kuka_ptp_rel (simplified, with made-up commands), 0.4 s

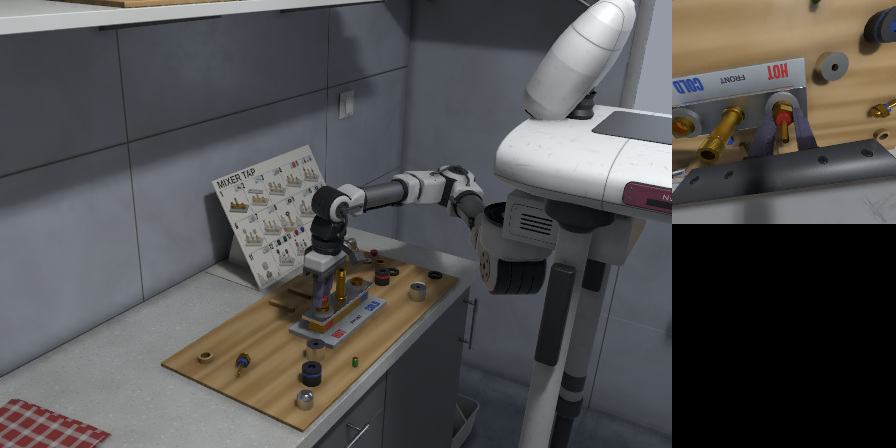R joints 53 94 -82 128 -84 91 -110, 623 80 96, 6 4 -100, -9 100 3, 25. Torso joints 596. Base. Camera -73 1123 801, 50 -78 -39, -84 -55 3

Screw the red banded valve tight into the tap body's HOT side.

PTP_REL {A1 0.36, A2 1.81, A3 -1.02, A4 0.01, A5 1.09, A6 -1.98, A7 49.65}
GRIP(0.3)
